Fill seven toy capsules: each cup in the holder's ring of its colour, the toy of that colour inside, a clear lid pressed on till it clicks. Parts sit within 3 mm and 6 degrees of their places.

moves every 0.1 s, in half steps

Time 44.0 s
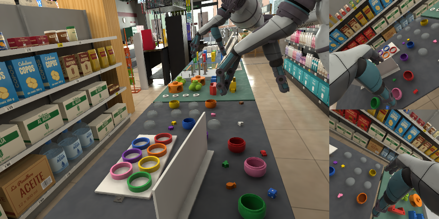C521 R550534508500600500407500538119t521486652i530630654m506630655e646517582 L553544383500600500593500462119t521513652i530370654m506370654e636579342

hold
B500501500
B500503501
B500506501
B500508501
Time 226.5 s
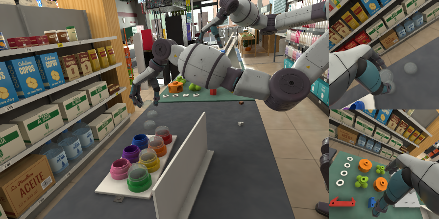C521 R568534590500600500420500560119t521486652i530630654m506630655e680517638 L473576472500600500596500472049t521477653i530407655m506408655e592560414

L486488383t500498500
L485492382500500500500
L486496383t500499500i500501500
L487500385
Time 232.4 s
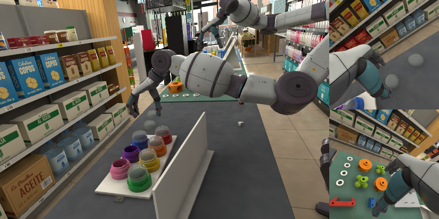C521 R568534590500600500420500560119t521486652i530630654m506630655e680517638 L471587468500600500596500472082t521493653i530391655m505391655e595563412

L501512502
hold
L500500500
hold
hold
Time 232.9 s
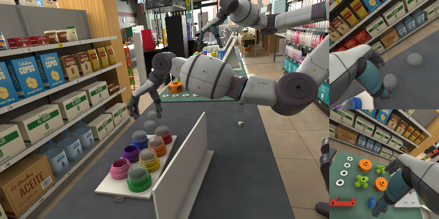C521 R568534590500600500420500560119t521486652i530630654m506630655e680517638 L471588468500600500596500472082t521493653i530391655m505391655e595564412

L500530500499498498500t500497500i500502500m501504500
L499556498t500493500i500505500m501507500
L500560500t500490500i500509500m500510500
L497536499t500489500i500510500m500511500
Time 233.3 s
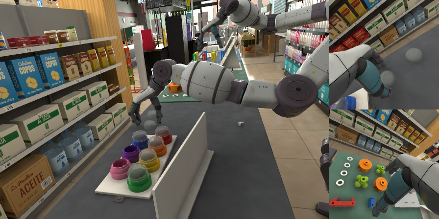C521 R568534590500600500420500560119t521486652i530630654m506630655e680517638 L471596468501600500596499472071t521488653i530395655m506397655e597566413

L500518500t500490500i500511500m500506500
Lt500493500i500504500m500505500
Lt500498500i500505500m500504500
Lt500498500
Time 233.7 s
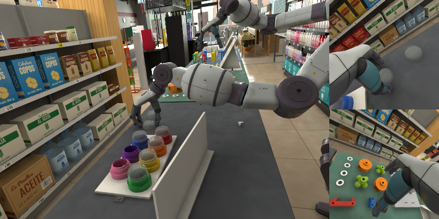C521 R569534590500600500420500560119t521486652i530630654m506630655e680517638 L471598468500600500596499472053t522478653i530404655m506405655e597567413

Lt500496499i500506499m500502499
Lt501488498i500511498m500504498
L500494500t501485498i500512498m500505499
L500486500t501489498i500509498m500503499
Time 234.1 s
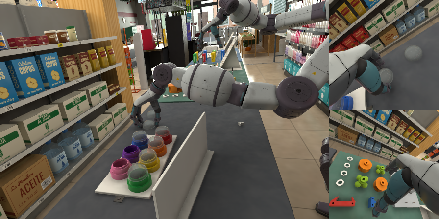C521 R568534590500600500420500560119t521486652i530630654m506630655e680517638 L471598468501600500596499472048t522476653i530408654m506408654e597567413

L500468496t501491499i500508499m500503500
L497454488t500494499i500506499m500501500
L495440468t500496500i500504500
L491436445t500498500i500503500
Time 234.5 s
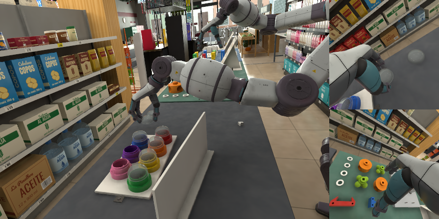C521 R568534590500600500420500560119t521486652i530630654m506630655e680517638 L471590465500600499596499472047t521476653i530408654m506409654e596564412

L487440422t500499500i500502500m500499500
L484452408t500499500i500501500
L483464399
L482472397t501499500
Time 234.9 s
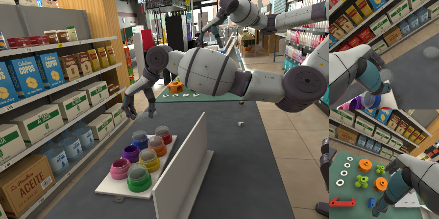C521 R568534590500600500420500560119t521486652i530630654m506630655e680517638 L468580447500600500596499472049t521478653i530408655m506408654e595557404

L483478394t501499500
L482482393t501500500
L484488392
L483496394i500501500
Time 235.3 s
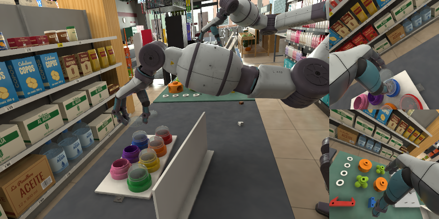C521 R568534590500600500420500560119t521486652i530630654m506630655e680517638 L464576426501600500596499472050t522479653i530408655m506408654e595550397

L483506399
L485514410
L489524430
L494534453
